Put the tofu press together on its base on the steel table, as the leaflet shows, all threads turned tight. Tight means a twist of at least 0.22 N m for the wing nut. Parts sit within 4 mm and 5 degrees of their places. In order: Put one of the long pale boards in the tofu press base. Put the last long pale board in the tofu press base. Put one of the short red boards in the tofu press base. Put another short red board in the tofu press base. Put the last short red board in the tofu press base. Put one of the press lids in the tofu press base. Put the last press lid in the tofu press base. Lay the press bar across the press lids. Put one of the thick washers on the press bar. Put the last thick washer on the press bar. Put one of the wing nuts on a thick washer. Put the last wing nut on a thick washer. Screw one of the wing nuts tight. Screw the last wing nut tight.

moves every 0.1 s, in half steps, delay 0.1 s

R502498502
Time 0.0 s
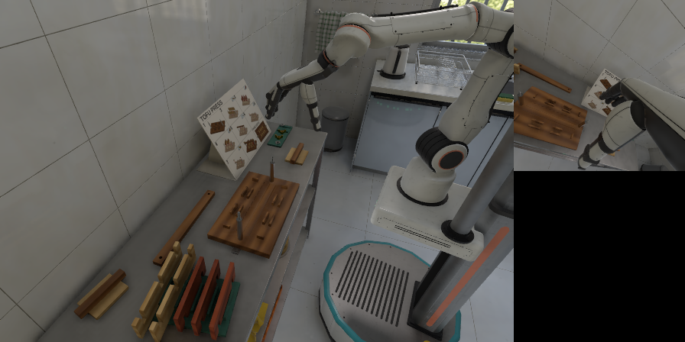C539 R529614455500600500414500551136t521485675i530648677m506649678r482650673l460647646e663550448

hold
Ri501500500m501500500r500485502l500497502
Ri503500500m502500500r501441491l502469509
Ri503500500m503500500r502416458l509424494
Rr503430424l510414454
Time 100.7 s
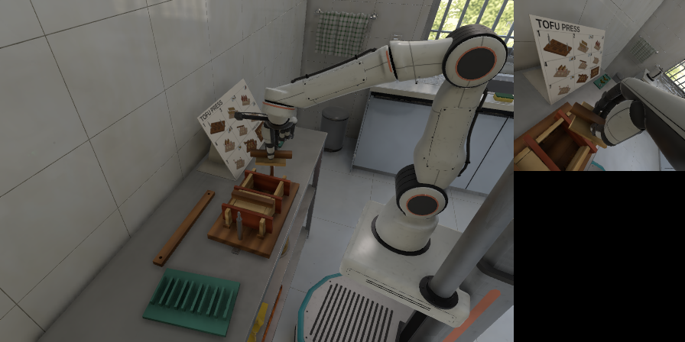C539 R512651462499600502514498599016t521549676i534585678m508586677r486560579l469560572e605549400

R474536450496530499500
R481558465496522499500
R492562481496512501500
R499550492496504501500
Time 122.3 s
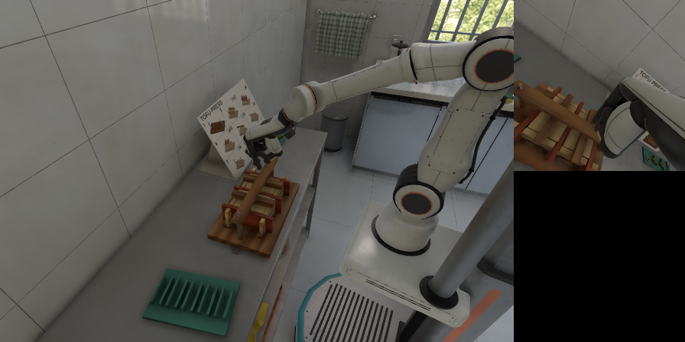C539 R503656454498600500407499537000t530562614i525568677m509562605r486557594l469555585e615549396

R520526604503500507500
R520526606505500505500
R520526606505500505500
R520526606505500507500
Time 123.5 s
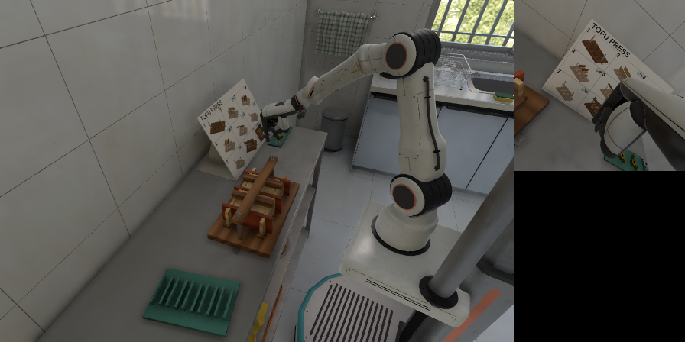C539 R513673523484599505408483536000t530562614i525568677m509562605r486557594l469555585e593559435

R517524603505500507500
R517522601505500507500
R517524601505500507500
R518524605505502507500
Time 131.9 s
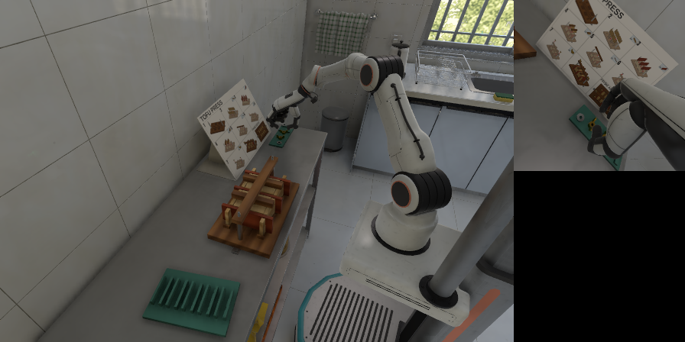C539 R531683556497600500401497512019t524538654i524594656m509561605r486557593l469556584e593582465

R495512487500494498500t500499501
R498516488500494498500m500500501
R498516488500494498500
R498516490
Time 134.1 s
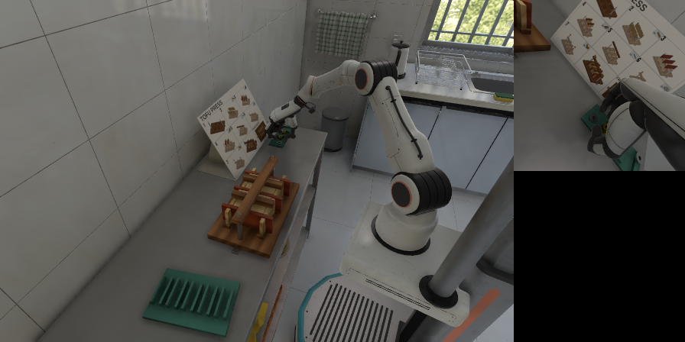C539 R529694551500600500400500503019t524538655i524595657m509562606r486557594l470556585e590586467

R494506491
R497508493
R499508494
R499506496
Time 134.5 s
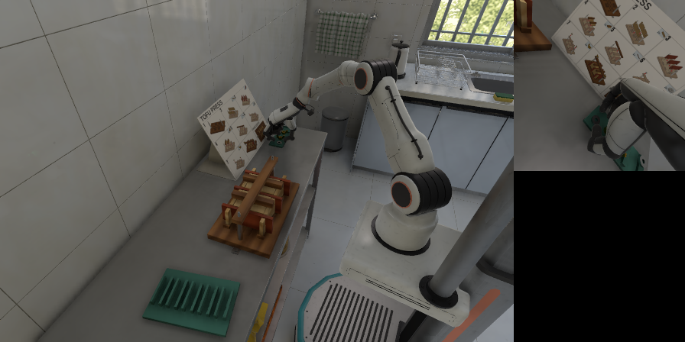C539 R527696550500600500400500503019t524538655i524595657m509562606r486557594l470556585e589585466

R500506498
R500508500
R502508500
R502506498
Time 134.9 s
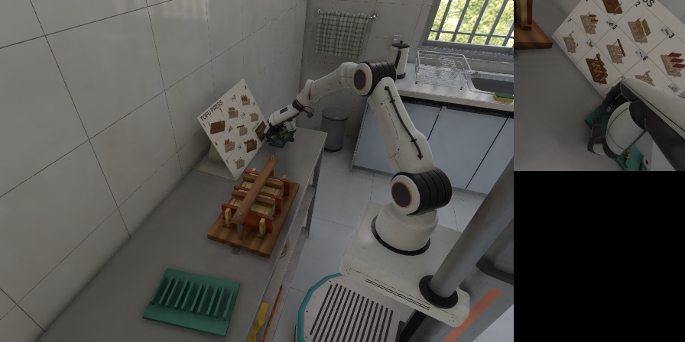C539 R527698550500600500400500503019t524538655i524595657m509562606r486557594l470556585e589586467

R502498498
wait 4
Ri499500500
Rt500502500i500498500
Rt500505500i500495500
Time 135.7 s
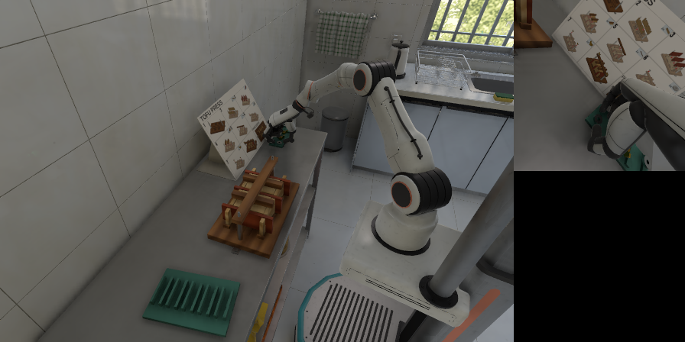C539 R527699550500600500400500503019t524538655i524595656m509562606r486557594l470556585e589586467

hold
Ri500495500
Rt500502500i500495500
Ri500495500
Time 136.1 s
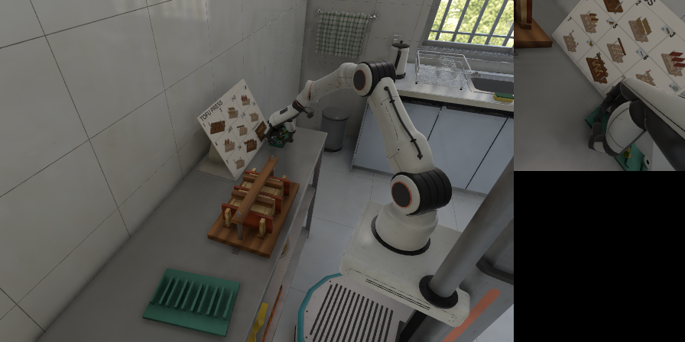C539 R527699550500600500400500503012t524543655i524591657m509562606r486557594l470556585e589586467

Rt500502500i501495500
Rt500503500i501495500
Rt500503500i501495500
Rt500504500i500495500
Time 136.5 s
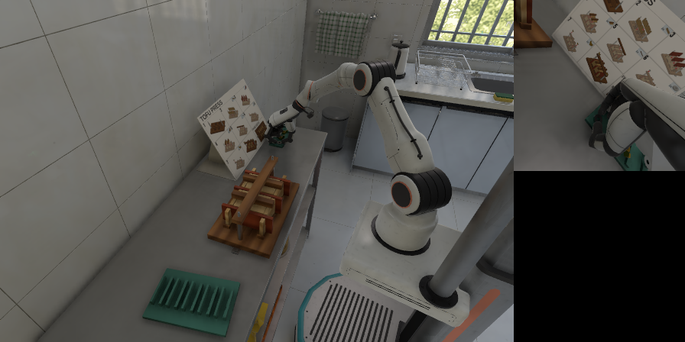C539 R527699550500600500400500503007t524546655i526585657m509562606r486557594l470556585e589586467

Rt500500499i500499499
Rt500502498i500497498m500500498r500500498l500500498
Rt501502498m500500495r500500496l500500496
Rt501503499i501496499r500500496
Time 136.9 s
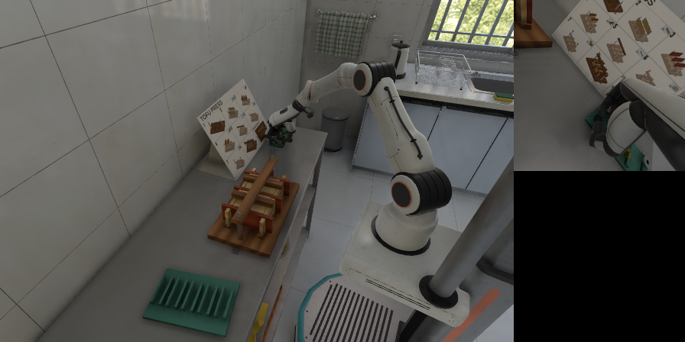C539 R527699550500600500400500503006t524546654i525584656m509562604r486557593l470556584e589586467

Rm500500495r500500496l501501496
Rm500500496r500501496l501501497
Rt500503499m500500496l500501497
Rm500501497r500501497
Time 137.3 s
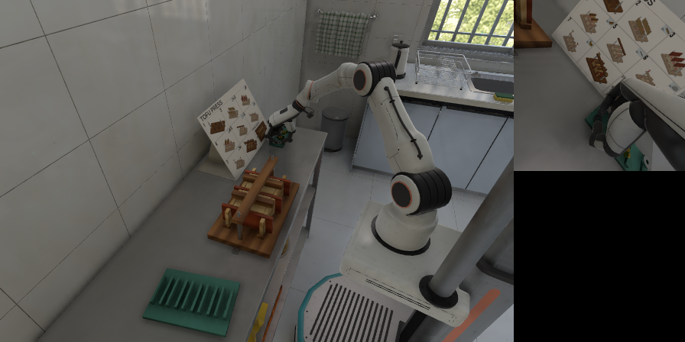C539 R527699550500600500400500503005t525546654i526584657m509562598r486557587l470557579e589586467

hold
R501498496
R501486496
R499472496
R497462486t500505499i500495498m500500499r499501499l501501499
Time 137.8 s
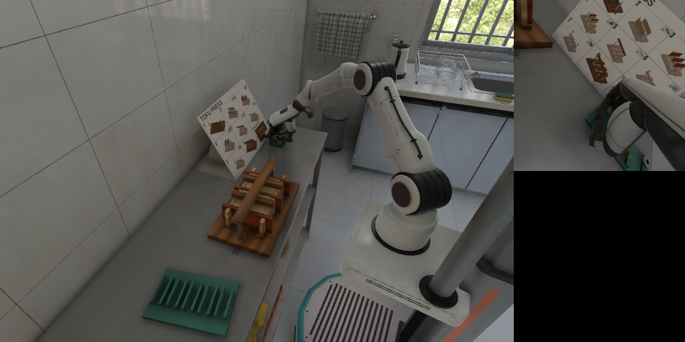C539 R527698550500600500400500503006t524546654i526583657m509563596r486558585l469557577e589586467

R496464470
R492462447500502498500t501506498i501494497m500500497r499501497l500501497
R488460427t501507497i501493497m500501496r500501497l500501497
R485456411500502500500
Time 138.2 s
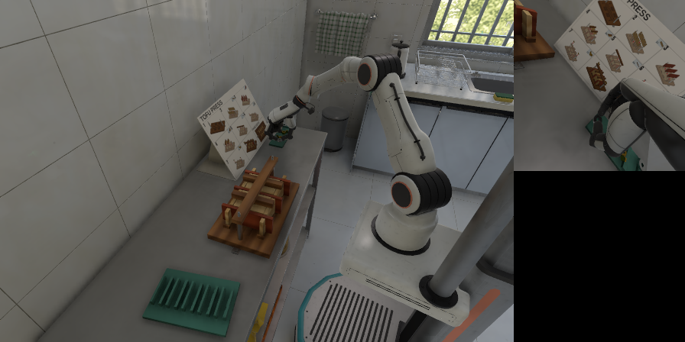C539 R526691544500600500400500504005t524546655i525583657m509563594r486559584l469558576e590578461

R484456405498504500500m500501497r500502497l500501498
R484454405
R484454405498502498500
R484454405
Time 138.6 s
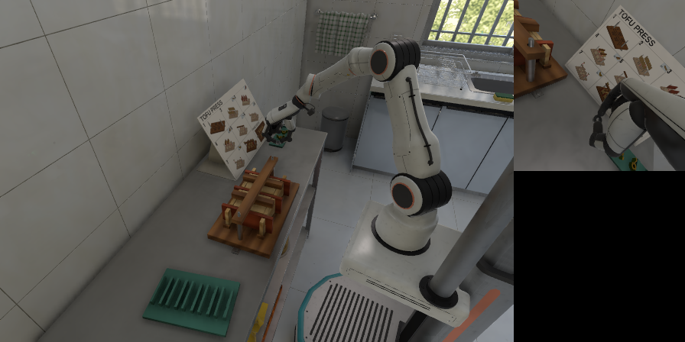C539 R523681524500600501400500506006t524546655i525583657m509564590r486560580l469559573e591565445

R484454405498502500500
R484454405498502500500
R486454405498502498500
R486456407498502498500
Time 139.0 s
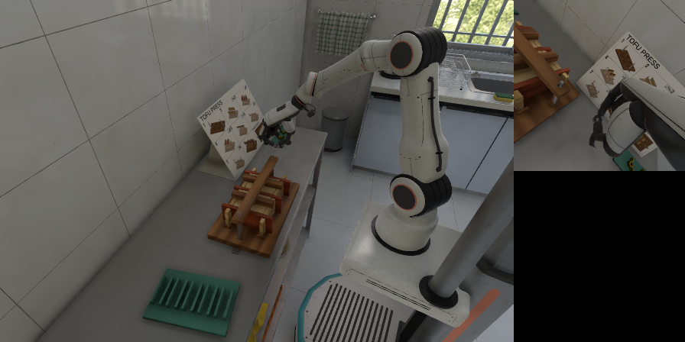C539 R519672504500600501400500509006t524546655i525583657m509564590r486561580l468559573e596555427

R484456407498504500500
R486460417
R489468431
R493488451496500499500
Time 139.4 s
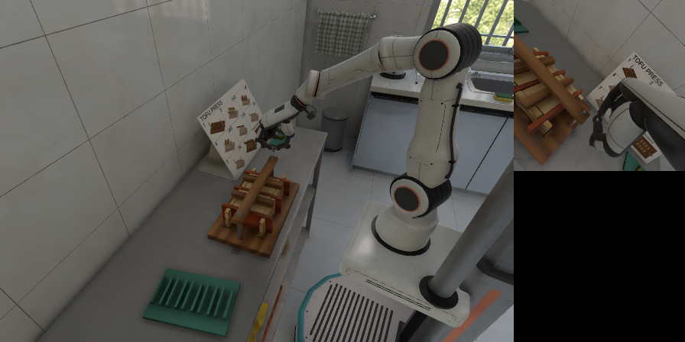C539 R516663484500600501401500511006t524546655i525583657m509564590r486561580l468559573e602550411

R496508470
R498514488
R500506498498500500500t501505498i501495498m500500499
Rt501504499i501497499m500500501
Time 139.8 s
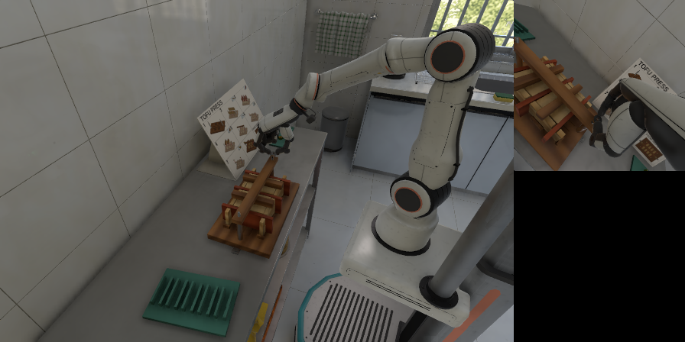C539 R515662476500600500401500511006t524546655i525583657m509564590r486561580l468559573e605549407

Rm500499503r500499502l501499502
Rm500499504r500499503
Rm500499503r500499503l501499503
hold
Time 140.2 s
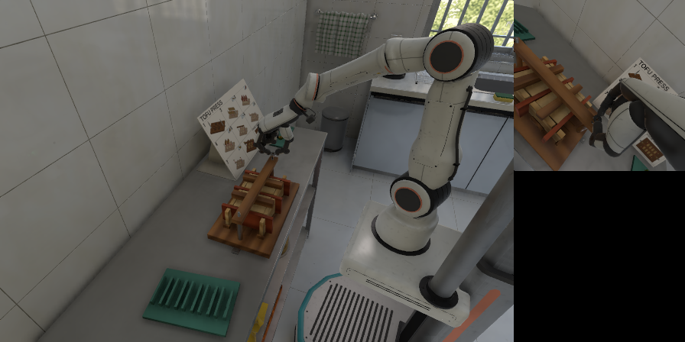C539 R515663477500600499401500512005t525547655i526583657m509563592r486560582l469559574e604549407

R502500502
hold
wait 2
R500500500t500503498m500500501r500500501l501499501
R500504500502500502500
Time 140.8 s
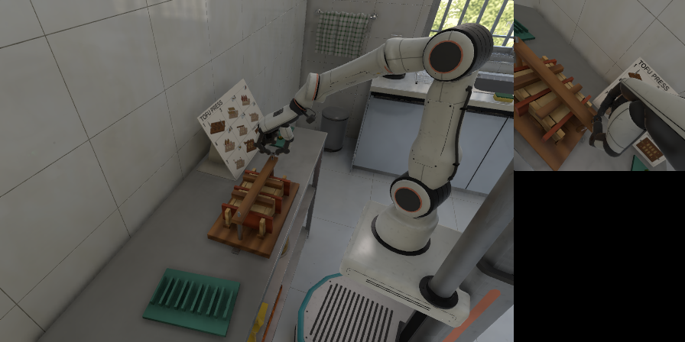C539 R515663477500600499401500512005t525547655i526583657m509563594r486559583l469558576e604549407

R500510500
R500510500
R500510500
R500510500
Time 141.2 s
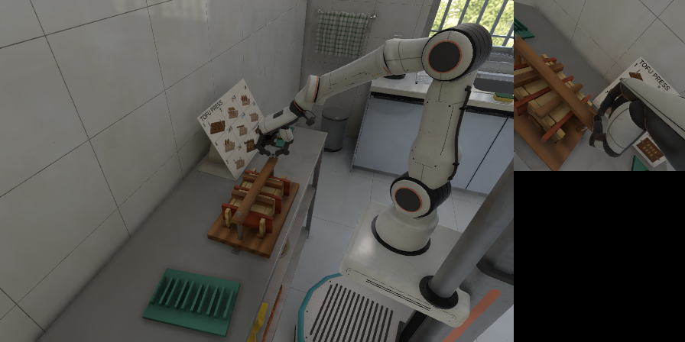C539 R515665477500600500401500512005t524547655i526583657m509563594r486559584l470557577e604549408

R500508500
R502508500
R502510500
R502510500
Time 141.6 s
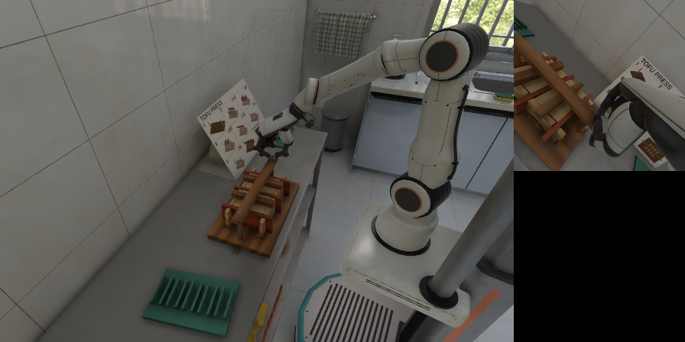C539 R515667477500600500401500512005t524547655i526583657m509563594r486559584l470557577e603550409

R502510500
R502498500t500504499i500496498
Rr500500499l500500499
Rm500500499l500501499
